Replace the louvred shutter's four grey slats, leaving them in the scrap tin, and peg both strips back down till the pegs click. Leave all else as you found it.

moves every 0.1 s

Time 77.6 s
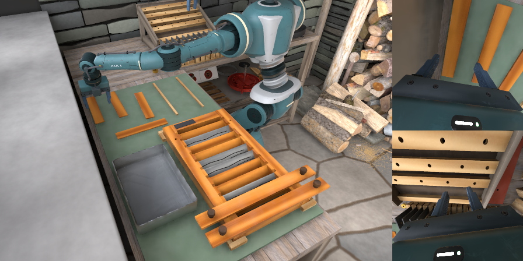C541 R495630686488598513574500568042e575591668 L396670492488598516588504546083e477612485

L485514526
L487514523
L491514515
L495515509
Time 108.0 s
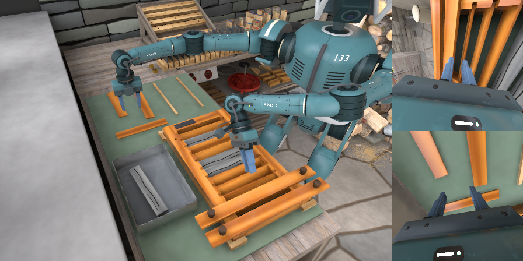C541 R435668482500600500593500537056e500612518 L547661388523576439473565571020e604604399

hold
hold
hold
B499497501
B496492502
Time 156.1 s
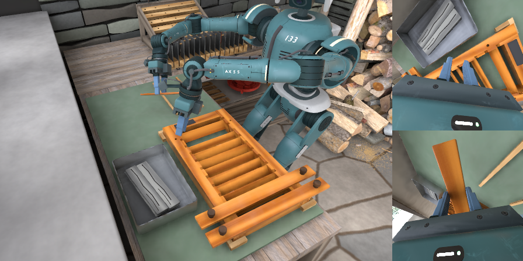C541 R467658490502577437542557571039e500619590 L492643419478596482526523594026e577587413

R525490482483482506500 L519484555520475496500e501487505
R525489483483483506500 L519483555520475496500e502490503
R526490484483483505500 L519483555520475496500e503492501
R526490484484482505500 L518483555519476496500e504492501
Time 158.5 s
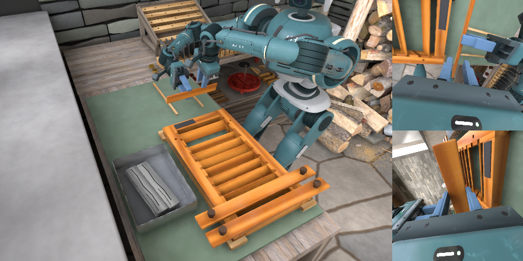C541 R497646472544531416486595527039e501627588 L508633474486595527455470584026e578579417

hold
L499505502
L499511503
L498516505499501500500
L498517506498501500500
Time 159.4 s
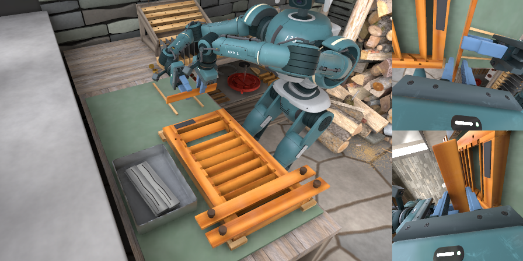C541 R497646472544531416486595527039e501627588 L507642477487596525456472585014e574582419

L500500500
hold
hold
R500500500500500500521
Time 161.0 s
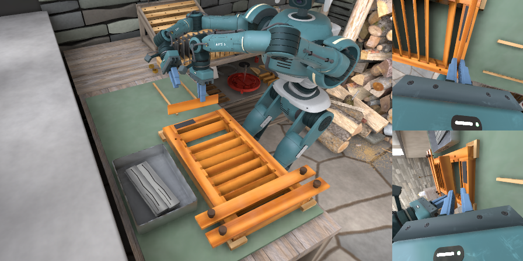C541 R483645487526561425458577548011e501616595 L509650469505597477456523587006e564578437

R472502521518502526500 L504513484474500490500e482506539
R472502521518503526500 L504512484475500491500
R472501521518503526500 L505514483479501492500
R472500521518503526500 L506518483483501493500e489522511
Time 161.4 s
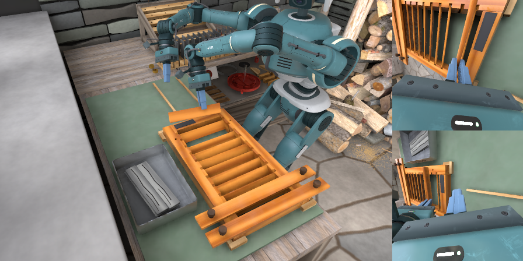C541 R472645496496583444437542566000e502606596 L511656462517582445462557573006e557582451

R474499520516502524500 L506518485490500496500
R476498518515502522500 L505515488
R482498514512502517500 L504508493499500500500
R488499509508501512500
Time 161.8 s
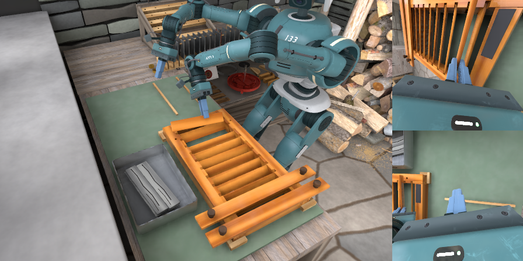C541 R462645503469587463431506573000e502601595 L513662457520576438464565567006e555587451

R494500505504500506500
R498500502
hold
hold
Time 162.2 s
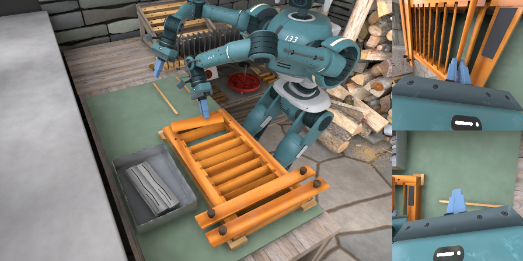C541 R460644505464587466431500573000e502601595 L513662457520576438464565567006e555587451

R500500500 L504501502
L509502504
L510503503
L509504501
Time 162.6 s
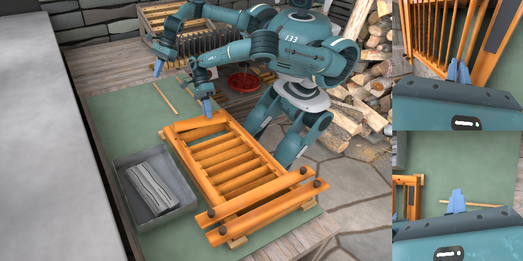C541 R460644505464587466431500573000e502601595 L516663458520576438464565567006e556586450

L507507497
L506508495
L505506496501499500500
L505504499501499499500
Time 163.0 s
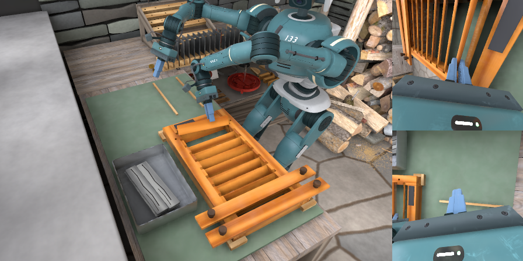C541 R460644505464587466431500573000e502601595 L519665456520576438463564567006e556587448

L503503499501498497500
L502504498502496496500
L502505497502496496500
L502505496502496496500
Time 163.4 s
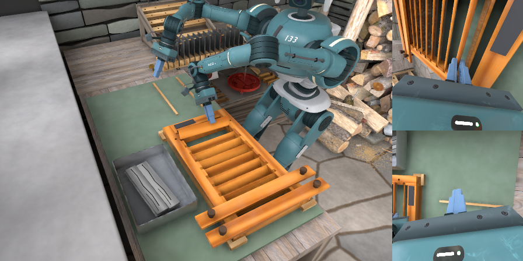C541 R460644505464587466431500573000e502601595 L519667455527576441464565567006e555589447

L502507495
L503510493
L504512491
L504513490501499500500
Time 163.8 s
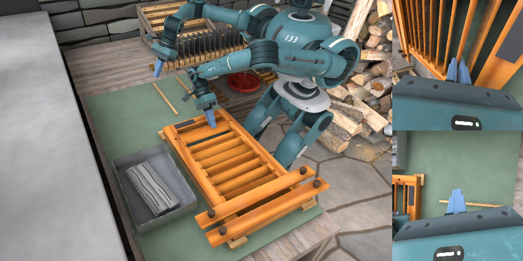C541 R460644505464587466431500573000e502601595 L520671452529576442464565567006e555591445

L504513490
L504511492500500500500
L503507495
hold
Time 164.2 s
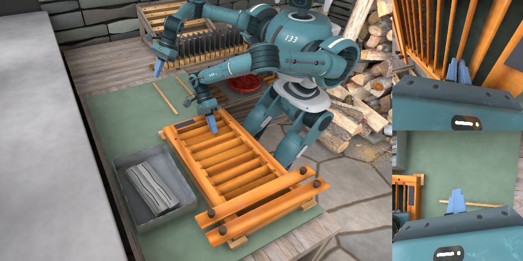C541 R460644505464587466431500573000e502601595 L522675449530576442464565567006e556593442

hold
hold
L500501500500500500514
hold
hold
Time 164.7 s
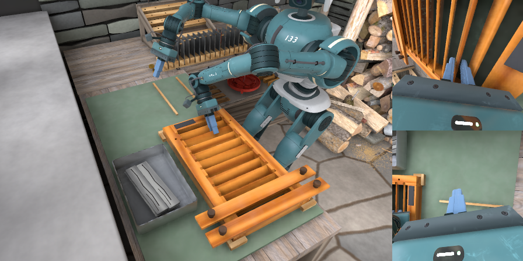C541 R460644505464587466431500573000e502601595 L522675449530576442464565567020e556594442

hold
L498496502e500495504
L496491506
R502500496 L493483513
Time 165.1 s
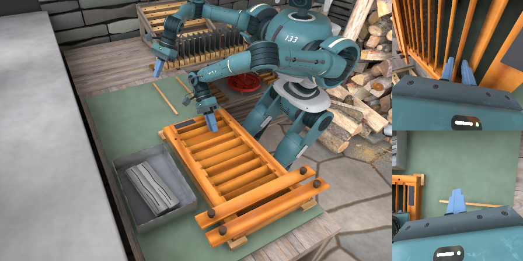C541 R460644505464587466431500573000e502601595 L521672451530576442464565567020e555592444

R506500489 L490475519
R512500478e495494481 L493473511502500501529
R519500466e493493471 L502478492505500503500
R525500454e492493461 L512485470508500504500
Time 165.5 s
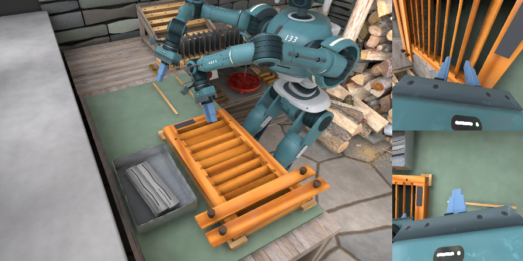C541 R466644494464587466431500573000e500599588 L520663452527580446462561570037e557587444

R529500448e493493453 L518492455510500505500
R530500446500501500500 L521496448511499506500
R530499446 L523496447511499506500
R531500444 L523496446511500505500e551502442
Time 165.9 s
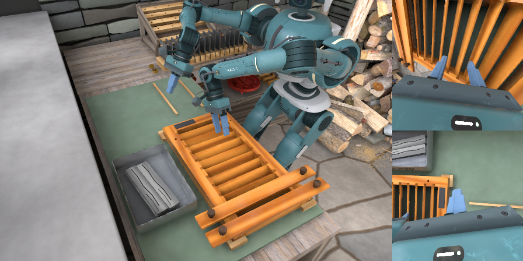C541 R479644471464587466432500573000e498596567 L529660431520589460457545578049e573580421

R531500445 L523496446511500505500e554507448
R530500448 L523497446511500506500e556507457
R528500452 L522496447511500506500e558515461
R523499460 L522495447510499506500e556520467
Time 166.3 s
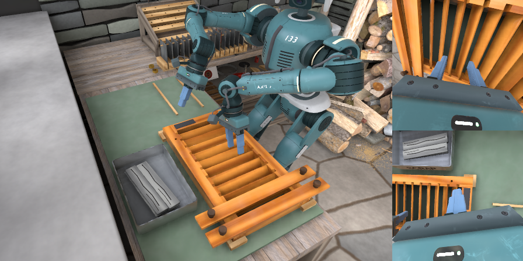C541 R491644449464587466432500573000e502595545 L538659408512596475455528585049e596585401

R515500472500500500500 L523496447510499505500e553519475
R508500484 L522495447511500506500e549514483
R503500494 L522495446511500506500
R501499499 L522497449510500505500
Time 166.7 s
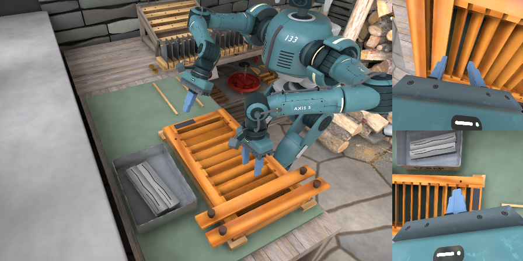C541 R494644443464587467432500573000e506595536 L548657386504599491453510588049e618592393

L520500454509500505500
L515505465507500504500
L508512480
L502513493501500500500
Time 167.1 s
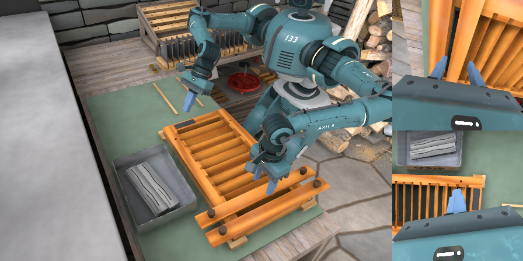C541 R494644443464587466432500573000e506595536 L553660373500600499453501588049e626597391

L500507499
hold
hold
hold
L501500494500497500496
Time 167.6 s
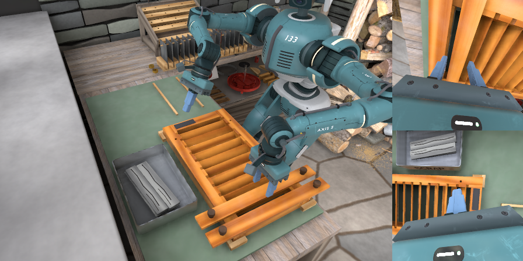C541 R494644444464587466432500573000e506595536 L553661373500600499453501588049e625597391

L502499488500494500500
L503499484500492500500e500497501
L503499485500493500500
L502499491
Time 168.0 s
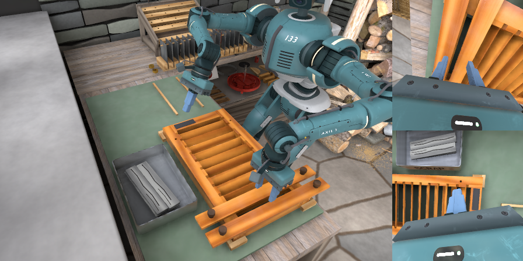C541 R494644444464587466432500573000e506595536 L554661368500600499444500583045e625597391

L501500497500498500500
hold
hold
L501500502
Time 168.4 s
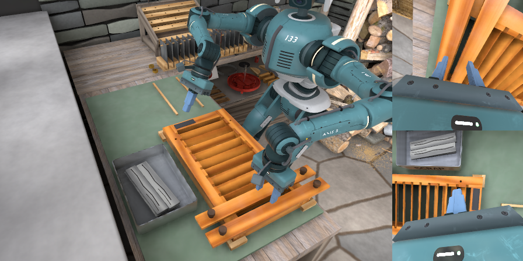C541 R494644444464587466432500573000e506595536 L554661367500600499443500582045e625597391

L502501505
L503501506499499500500
L503501506
hold
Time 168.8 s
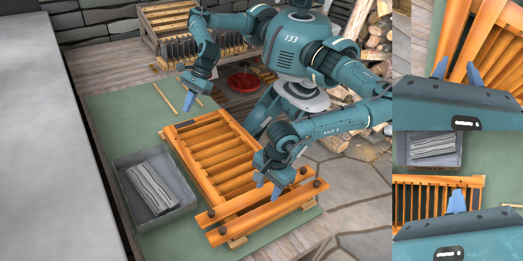C541 R494644444464587466432500573000e506595536 L555661369500600499442501582045e627597391

hold
hold
L497502505501503500504
L495504509501507499500
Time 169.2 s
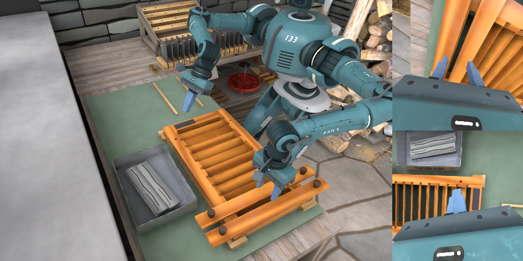C541 R494644444464587466432500573000e506595536 L555661370500600499443501582049e627597391

L493507511501509499500
L492509510500509500500
L495512507500506500500
L498514503
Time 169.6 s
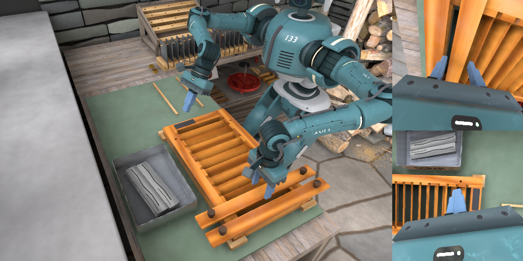C541 R494644444464587466432500573000e506595536 L552665374500600499453501588049e624598391

L500515500
L500513500500500500460
L501507500500500500460
L500502500500500500460
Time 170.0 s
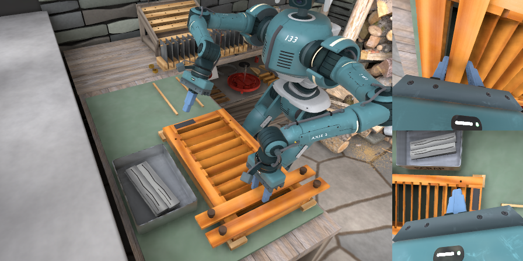C541 R494644444464587466432500573000e506595536 L552670374501600499454501589042e623600390

L500502500500499500490
L500500500500499500490
L500493500500500500490
L500484500
R500500500 L499475500e503489502
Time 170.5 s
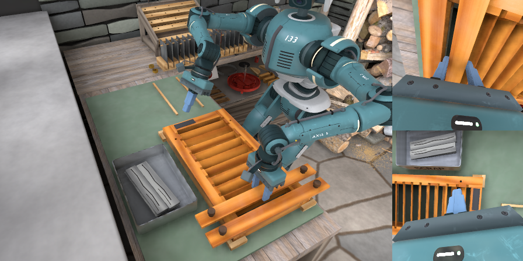C541 R494644443464587466432500573000e506595536 L552667374501600499453501589041e624599391

L498471501500501500500
L492474505500508500500
L484482510500516500500
L475490515500525500500
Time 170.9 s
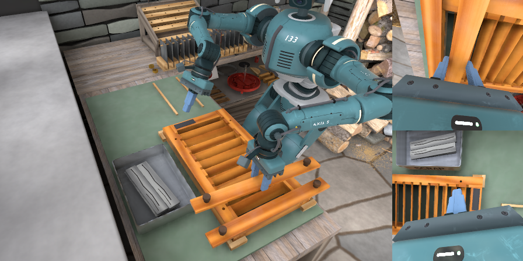C541 R494644443464587466432500573000e506595536 L549657376500600499464501593041e622595391

L471497518501530500500
L468499519501533500500e471495506
L468500519500533500500
L467499520500533501500
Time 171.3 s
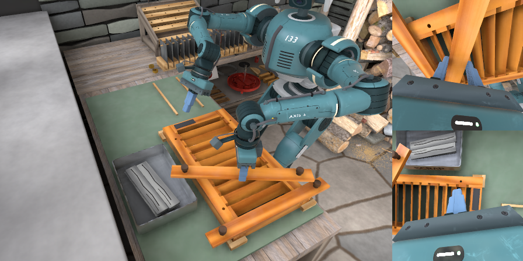C541 R494644443464587466432500573000e506595536 L536656384501600500509500600041e610593394

L468500520500533501500
L468500520500533500500
L468500520500533500500e469500512
L468500520500533500500e469500514
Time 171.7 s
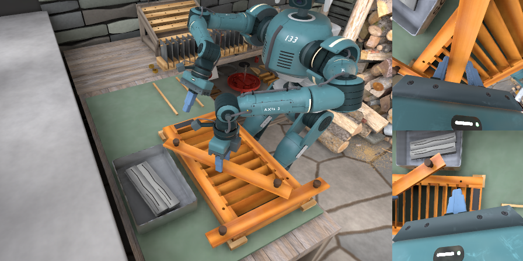C541 R494644443464587466432500573000e506595536 L521656393501600499560500580041e593594399

L469500519500533501500e471502514
L471505518500530501500e472505514
L476511515500525500500
L485517510500516500500
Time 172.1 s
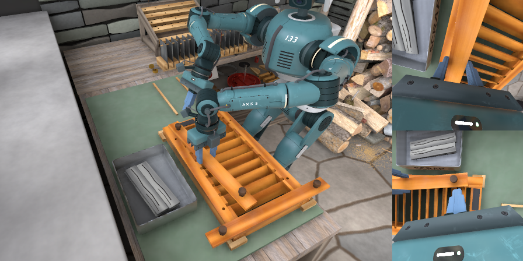C541 R494644443464587466432500573000e506595536 L511658400501600499585500553041e585596404

L494518504500507501500
L499512500
hold
L500500500
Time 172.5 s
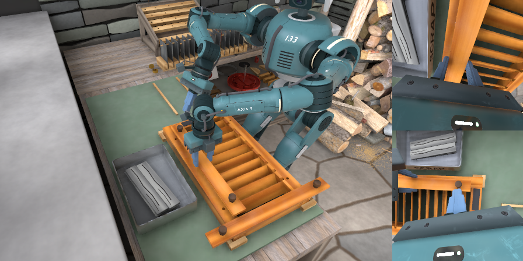C541 R494644443464587466432500573000e506595536 L509663401500600499588501548041e583599404

hold
L499500500
L495500499
L490501498500501500500
L489504497
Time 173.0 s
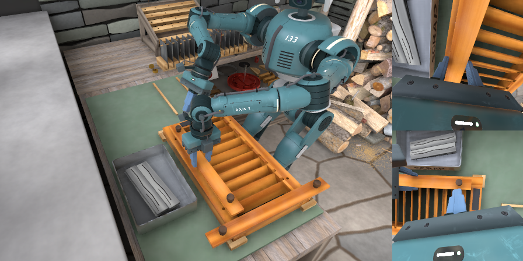C541 R494644443464587466432500573000e506595536 L507663400500600499588501547041e581600405

L490506497
L494508498499500500500
L498510499
L500511499
